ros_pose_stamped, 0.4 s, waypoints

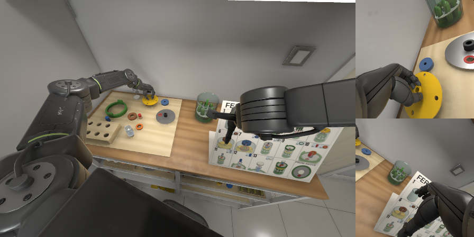R 403 -28 1105, 0 0 -100, 100 0 0, 81, tips 13 -10 103, 18 89 104, 3 90 105, -11 90 102, -24 88 86. L 610 449 917, 0 0 -100, -86 51 0, 13, tips 12 -25 104, 21 -49 106, 5 -51 105, -9 -36 47, -18 -35 43. Base. Head 24 49. Camera 126 34 1423, 59 26 -76, 41 -91 0
right_pose: {position: {x: 0.4026, y: -0.0283, z: 1.1053}, orientation: {x: -0.707, y: -0.707, z: 0.002, w: 0.001}}
right_gripper: {position: 0.0806}
right_thumb: {thumb_x: 0.0125, thumb_y: -0.0104, thumb_z: 0.1033}
right_index: {index_x: 0.0177, index_y: 0.0890, index_z: 0.1043}
right_middle: {middle_x: 0.0033, middle_y: 0.0896, middle_z: 0.1053}
right_ring: {ring_x: -0.0105, ring_y: 0.0899, ring_z: 0.1022}
right_little: {little_x: -0.0237, little_y: 0.0879, little_z: 0.0857}
left_pose: {position: {x: 0.6099, y: 0.4490, z: 0.9168}, orientation: {x: -0.495, y: 0.869, z: 0.001, w: 0.001}}
left_gripper: {position: 0.0132}
left_thumb: {thumb_x: 0.0122, thumb_y: -0.0245, thumb_z: 0.1041}
left_index: {index_x: 0.0208, index_y: -0.0493, index_z: 0.1057}
left_middle: {middle_x: 0.0051, middle_y: -0.0514, middle_z: 0.1052}
left_ring: {ring_x: -0.0087, ring_y: -0.0360, ring_z: 0.0473}
left_little: {little_x: -0.0181, little_y: -0.0349, little_z: 0.0431}
base: {forward: 0.0000, left: 0.0000, turn_left: 0.000}
head: {pan: 0.419, tilt: 0.860}

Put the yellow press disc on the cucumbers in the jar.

right_pose: {position: {x: 0.4018, y: -0.0287, z: 1.1057}, orientation: {x: -0.707, y: -0.707, z: 0.001, w: 0.000}}
left_pose: {position: {x: 0.6171, y: 0.3685, z: 0.9991}, orientation: {x: -0.495, y: 0.869, z: 0.000, w: 0.001}}
left_gripper: {position: 0.0004}
left_thumb: {thumb_x: 0.0142, thumb_y: -0.0414, thumb_z: 0.0991}
left_index: {index_x: 0.0188, index_y: -0.0413, index_z: 0.1027}
left_middle: {middle_x: 0.0054, middle_y: -0.0437, middle_z: 0.1022}
left_ring: {ring_x: -0.0090, ring_y: -0.0364, ring_z: 0.0469}
left_little: {little_x: -0.0178, little_y: -0.0348, little_z: 0.0438}
base: {forward: -0.0001, left: 0.0001, turn_left: 0.000}
